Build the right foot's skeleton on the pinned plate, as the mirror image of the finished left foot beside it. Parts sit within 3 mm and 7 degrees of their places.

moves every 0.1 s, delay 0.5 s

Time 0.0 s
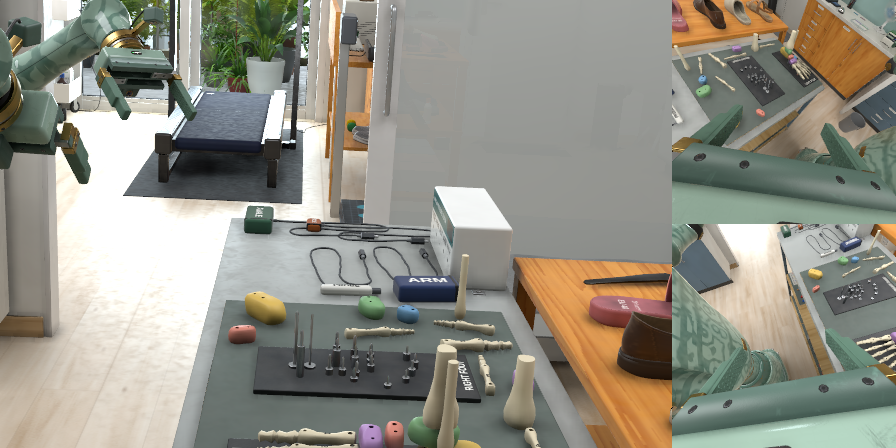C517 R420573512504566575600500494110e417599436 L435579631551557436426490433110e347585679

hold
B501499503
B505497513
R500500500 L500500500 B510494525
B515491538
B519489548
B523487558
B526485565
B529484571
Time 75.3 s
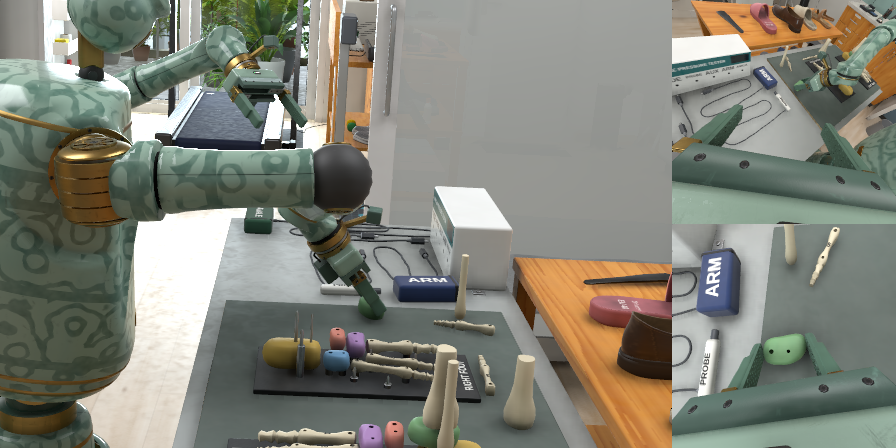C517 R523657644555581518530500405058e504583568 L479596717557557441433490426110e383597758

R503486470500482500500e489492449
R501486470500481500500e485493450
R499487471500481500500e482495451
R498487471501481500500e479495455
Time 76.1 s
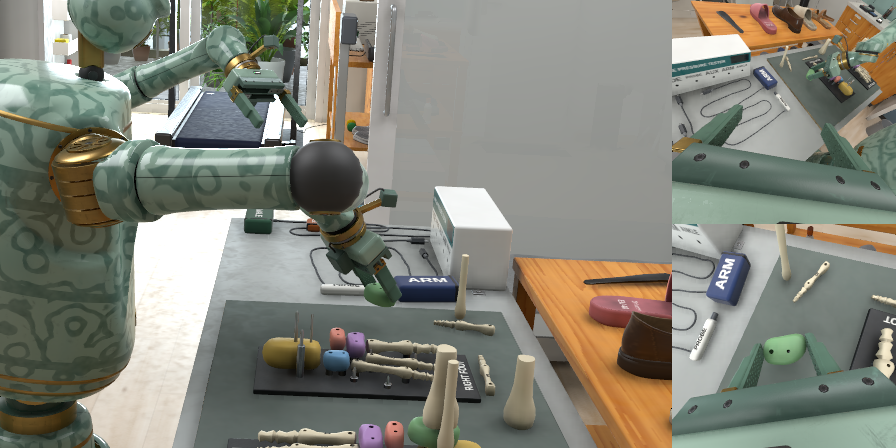C517 R525644628546581535561500421058e500577542 L479596717557557441433490426110e383596758

R487488475499481500500
R484489475499481500500
R482490476500481500500
R480491477500481500500
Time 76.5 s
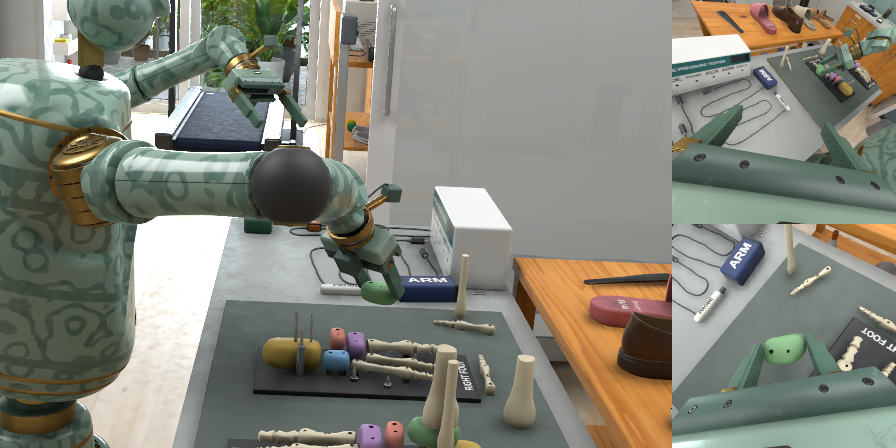C517 R523639616535581547580500441058e491575523 L479596717557557441433490426110e383596758

R477491477500481501500
R475491478499480501500
R473491478499480500500
R472493479499481500500
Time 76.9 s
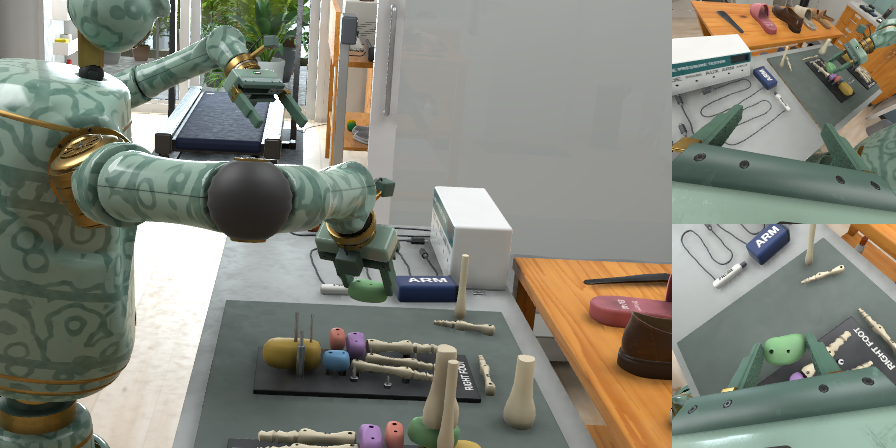C517 R517634605521581555594500465058e480576510 L479596717557557441433490426110e383596758

R473495481499482501500
R475497484499484501500
R480500488499488501500
R486503492499493501500
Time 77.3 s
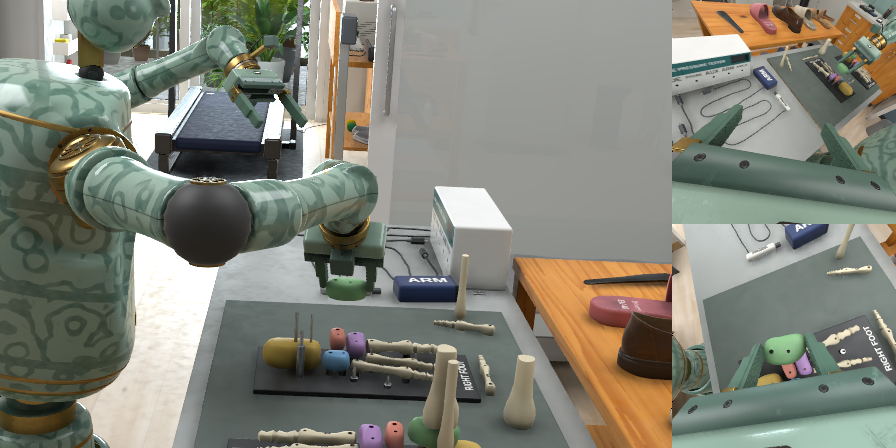C517 R508630595505581559600499492058e470580501 L479596717557557441433490426110e383596758

R493503496
R498501498500499500500
hold
hold
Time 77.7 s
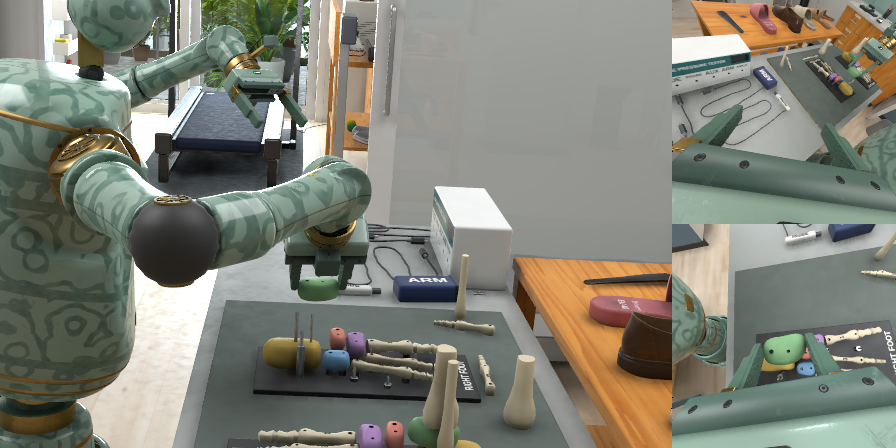C517 R498628587491581558599499516058e462584496 L479596717557557441433490426110e383596758

R500503499499500500504
R500506499498500500500
R500508499
R500511500
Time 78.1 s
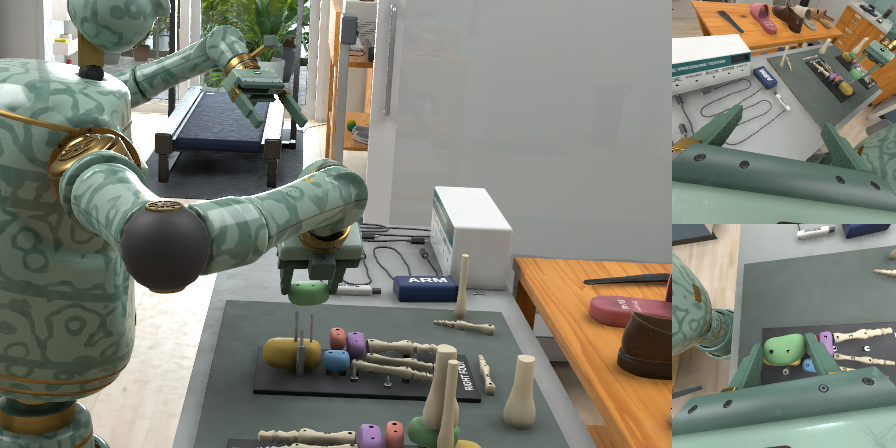C517 R495629586488581558598500521058e460586495 L479596717557557441433490426110e383596758

R500517500
R500522499
R500525499500501500500
R500525499
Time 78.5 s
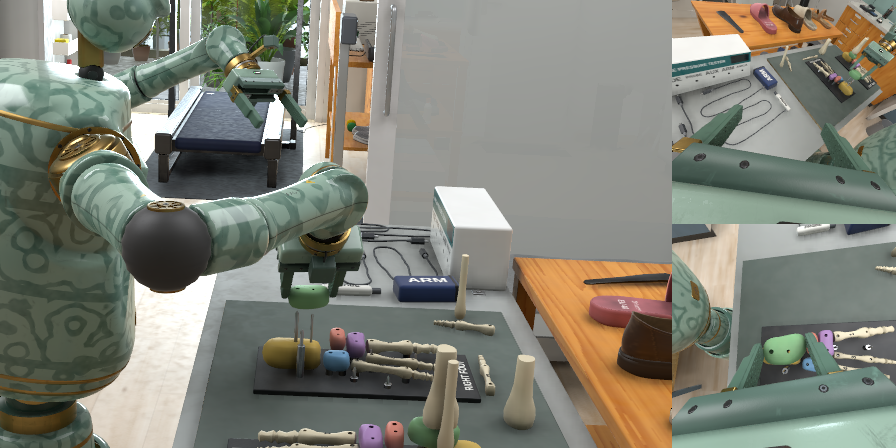C517 R496631586488582557598500521058e460586495 L479596717557557441433490426110e383596758

R499518499
R500509500
hold
R500505500
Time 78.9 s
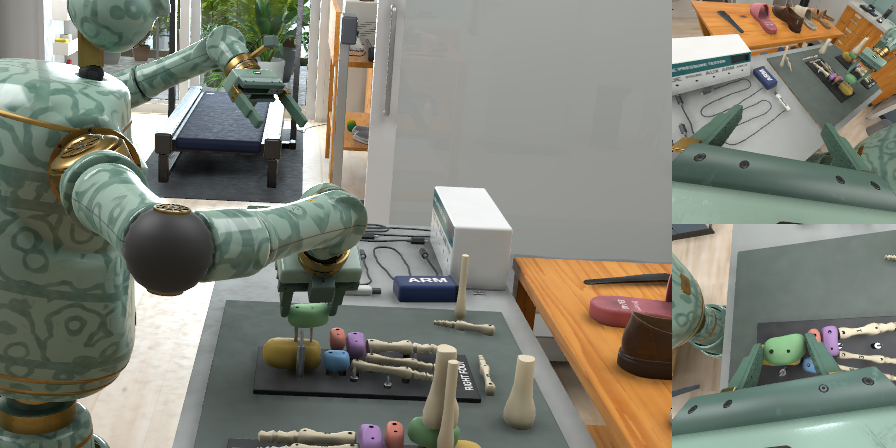C517 R496639585488581557598500521058e460587495 L479596717557557441433490426110e383596758

hold
hold
R500505500498500500510
R500505500498500500505
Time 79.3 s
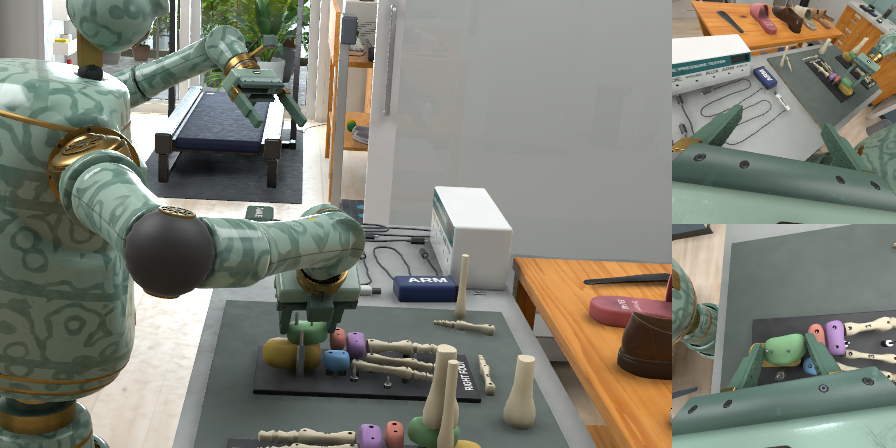C517 R496644585488581557598500520058e461587495 L479596717557557441433490426110e383596758

R500501500
R499491500
R499479500500500501500
R502469500
R506467500500500500477
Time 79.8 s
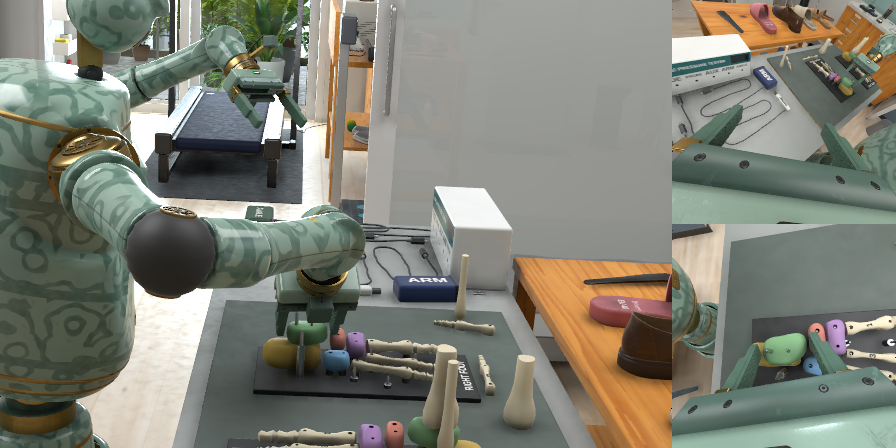C517 R496645585488582557598500520066e461587495 L479596717557557441433490426110e383596758

R520474499499502500500
R535484498499503500500
R547496498499504500500e525486513
R552504497499505500500e527486517
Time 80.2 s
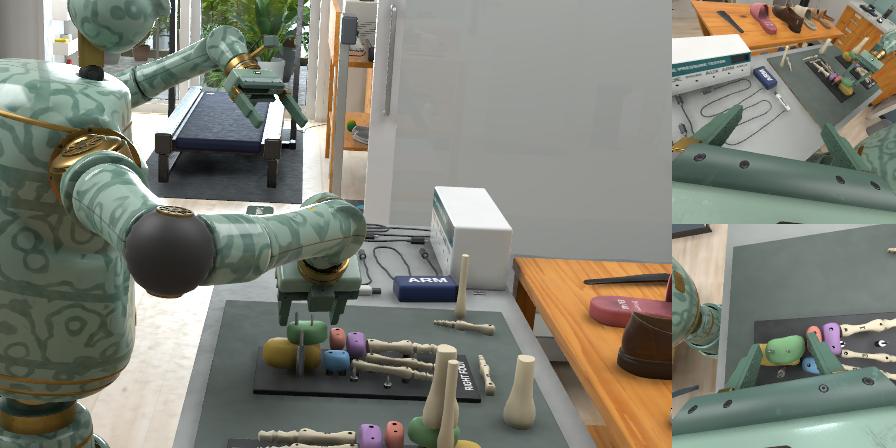C517 R496639585488582556598500520063e461587495 L479596717557557441433490426110e383596758

R553510496498505499500
R553514496498505499500
R552517497498506499500
R551518497498506499500
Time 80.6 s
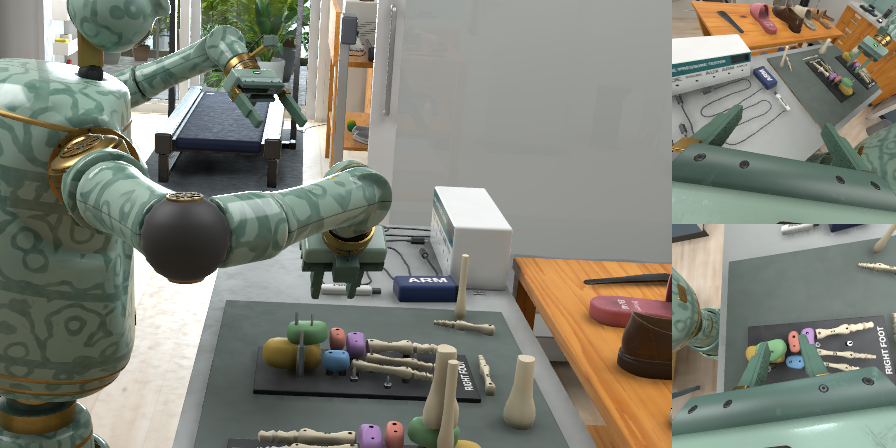C517 R507630585490582556599500517040e464584497 L479596717557557441433490426110e383596758

R551520496498505499500
R550522496498505499500
R546523496498505499500
R540523497498504498500
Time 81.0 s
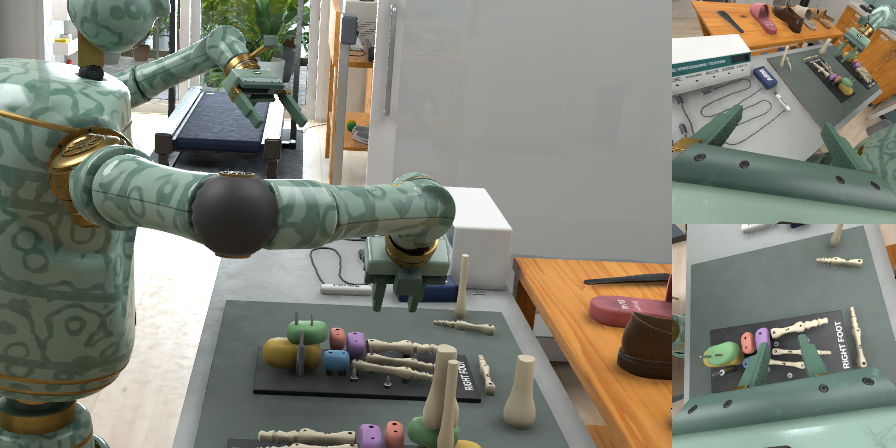C517 R529635585494584554599501510040e476579506 L479596717557557441433490426110e383596758

R529521497499503498500
R518517498499502499500
R509509498
hold
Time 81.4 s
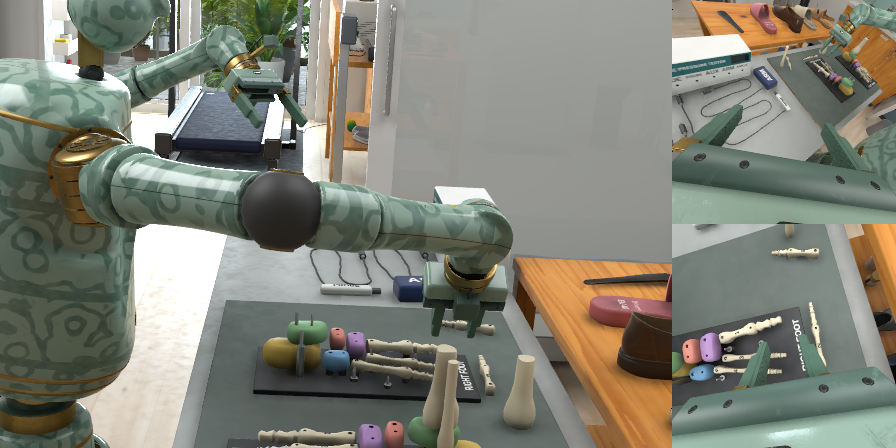C517 R551644584497585553600501503040e488581518 L479596717557557441433490426110e383596758

hold
hold
R499500500500501500475
hold
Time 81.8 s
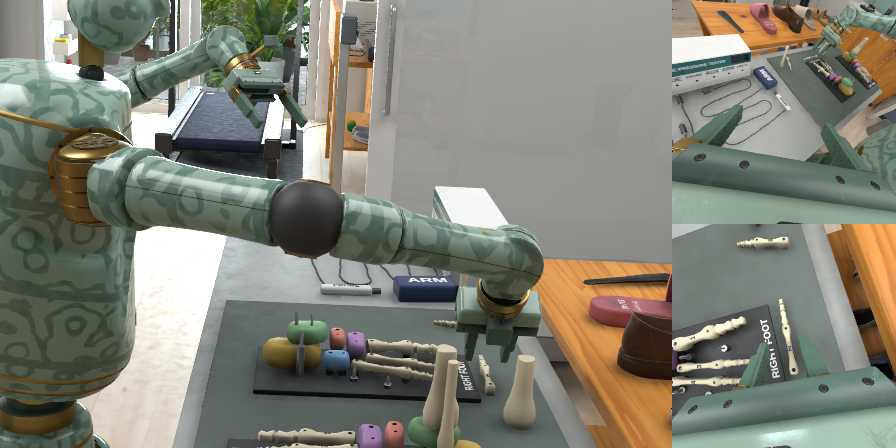C517 R562652584500586552600501499040e495586529 L479596717557557441433490426110e383596758

hold
hold
R500500499
R500505500e501499502
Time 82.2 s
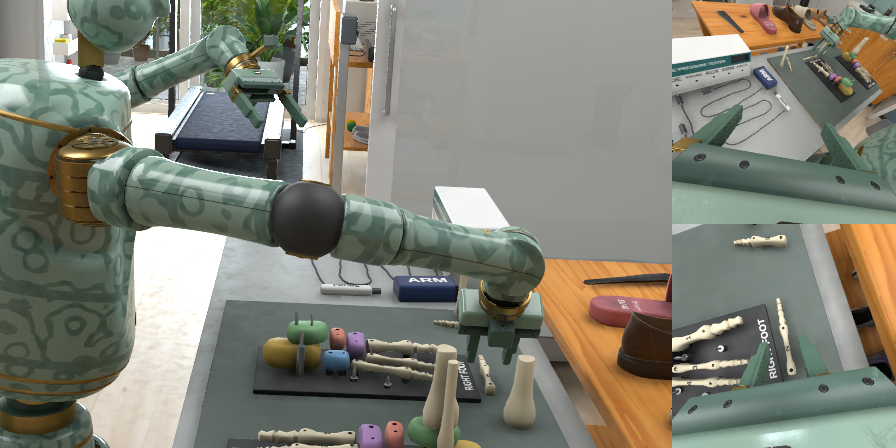C517 R562652584500586551600500499040e496587530 L479596717557557441433490426110e383596758

R500510500500500499500
R501514500
R500515500
R499511500
R500506500
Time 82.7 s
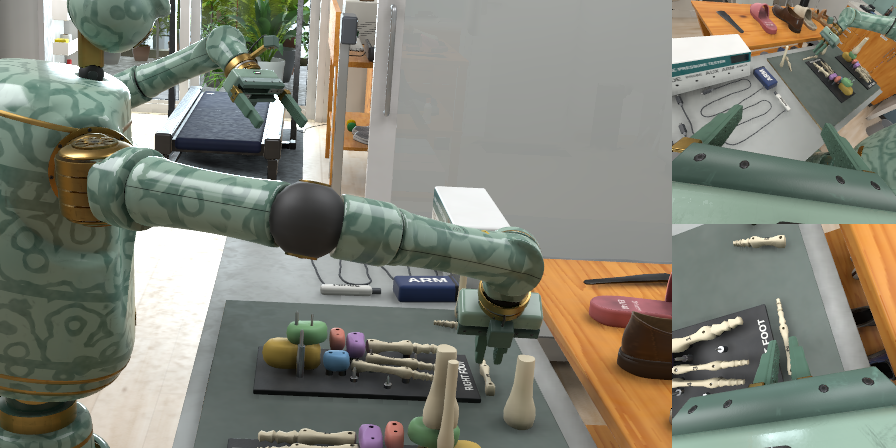C517 R562652584501586551600500498015e496587529 L479596717557557441433490426110e383596758

hold
hold
hold
R499499500500500500485
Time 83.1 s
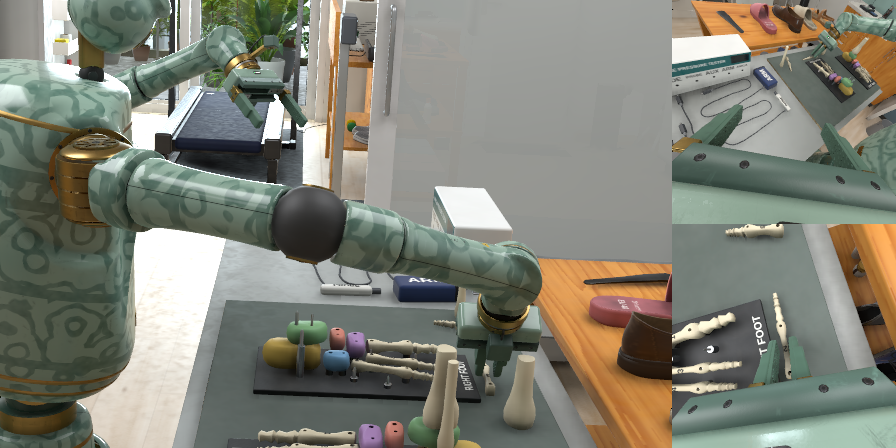C517 R562658584501586551600500498015e496589530 L479596717557557441433490426110e383597758

hold
hold
hold
hold
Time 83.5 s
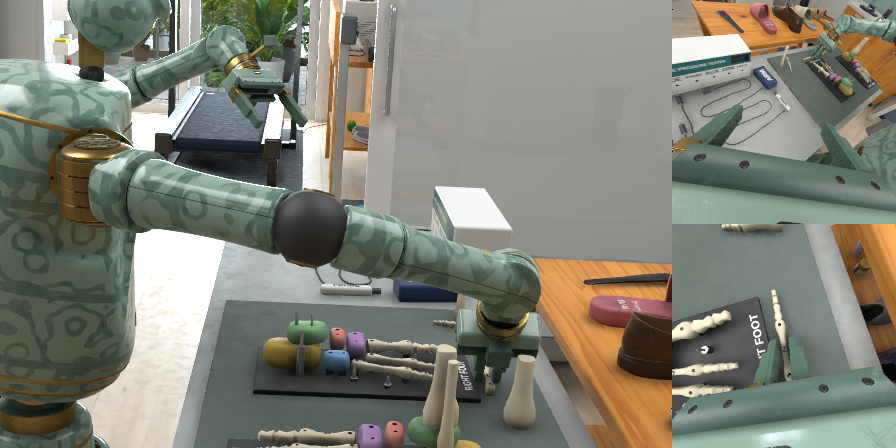C517 R562659584501586551600500498015e496590531 L479596717557557441433490426110e383597758

hold
R499488500500501500500
R498477500500502500500
R494468501500507500500
R490467502501513500500
R487473503501517500500
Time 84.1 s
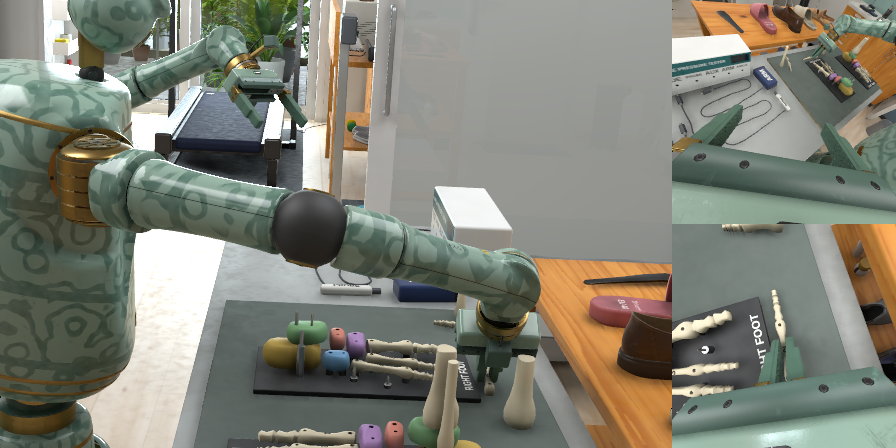C517 R562659584501586551600500498007e496589531 L479596717557557441433490426110e383597758

R487481503500518501500
R487487503500518501500
R486490503500518501500
R486493503501519500500e487488487
